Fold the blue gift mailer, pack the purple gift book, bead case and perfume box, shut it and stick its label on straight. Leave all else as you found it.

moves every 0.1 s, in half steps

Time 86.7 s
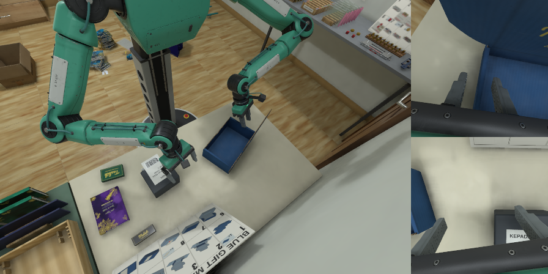C558 R486676320527595483431507428110e381640348 L562676386536590478442503419040e607601460

R399500457513508506500 L529468593513502524500
R399500457512508504500 L530476603513502524500
R399500457512510504500 L529480605513500522500
R399500457512510504500 L529482597511500520500e507454608
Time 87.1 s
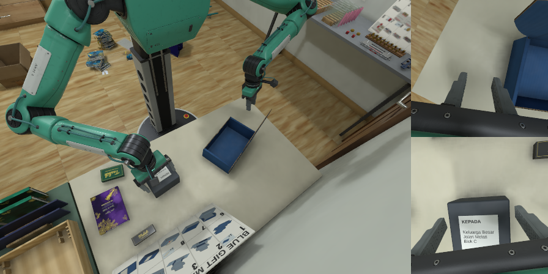C558 R464676311523597491426512434110e364629348 L569670407520597486441501420040e613592485

R397500455513508506500 L518490559508500513500
R397500455513508506500 L505496521
R400500453512508504500
R397500455512508504500 L500502500500500500500
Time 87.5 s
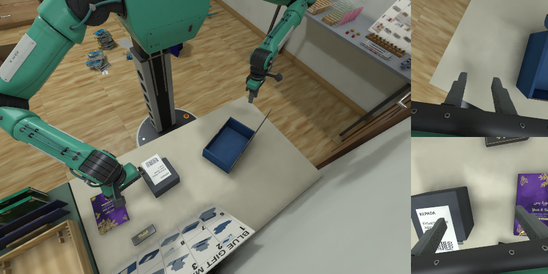C558 R441676301520598499421515440110e350616349 L571669414514598490440500420040e613587494

R399498457512510504500
R399500459512510504500 L499500504
R407512460512508504500
R420530464509506505500
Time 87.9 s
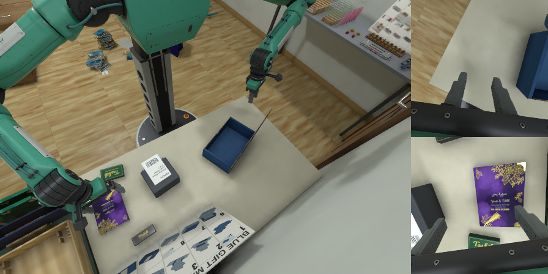C558 R422676293518598506418519446110e343605350 L571669414514598489440500420040e613587494

R449556478506504503500
R479572493
R496552501500500502500
hold
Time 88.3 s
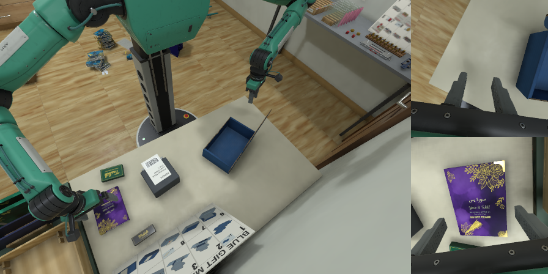C558 R413689289517598510416520449110e345610351 L571669414514598490440500420040e613587494

hold
hold
hold
R500500502
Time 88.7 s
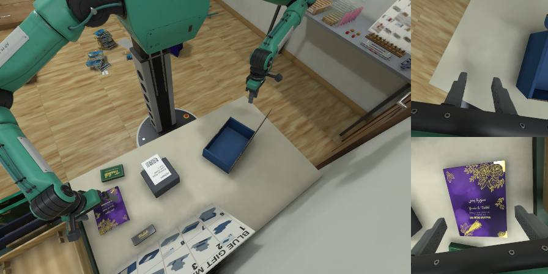C558 R413689289516598510416519449110e345610351 L571669414514598490440500420040e613587494

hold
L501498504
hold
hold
